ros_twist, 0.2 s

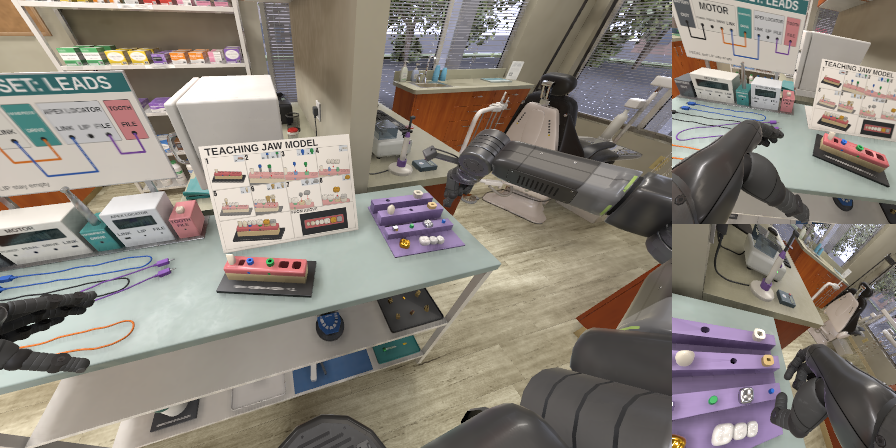R 480 -530 125, 0 0 -100, 73 -68 0, 10, tips 17 29 106, 17 65 108, 6 43 74, -10 40 66, -21 39 60. L 355 265 173, 18 -68 -71, -97 -26 0, 96, tips 15 12 123, 21 -106 124, 4 -106 125, -13 -107 122, -28 -104 102. Base. Head -21 39. Camera 89 -31 511, 70 -27 -66, -35 -94 1

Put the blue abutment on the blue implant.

right_twist: {linear: {x: -0.001, y: -0.083, z: -0.077}, angular: {x: 0.01, y: 0.02, z: 0.21}}
right_gripper: {position: 0.011}
right_thumb: {thumb_x: 0.000, thumb_y: 0.000, thumb_z: 0.000}
right_index: {index_x: 0.000, index_y: 0.000, index_z: 0.000}
right_middle: {middle_x: 0.000, middle_y: 0.000, middle_z: 0.000}
right_ring: {ring_x: 0.000, ring_y: 0.000, ring_z: 0.000}
right_little: {little_x: 0.000, little_y: 0.000, little_z: 0.000}
left_twist: {linear: {x: 0.000, y: 0.000, z: 0.000}, angular: {x: 0.00, y: 0.00, z: 0.00}}
left_gripper: {position: 0.096}
left_thumb: {thumb_x: 0.000, thumb_y: 0.000, thumb_z: 0.000}
left_index: {index_x: 0.000, index_y: 0.000, index_z: 0.000}
left_middle: {middle_x: 0.000, middle_y: 0.000, middle_z: 0.000}
left_ring: {ring_x: 0.000, ring_y: 0.000, ring_z: 0.000}
left_little: {little_x: 0.000, little_y: 0.000, little_z: 0.000}
cmd_vel: {linear: {x: 0.000, y: 0.000}, angular: {z: 0.00}}
head: {pan: 0.00, tilt: 0.00}
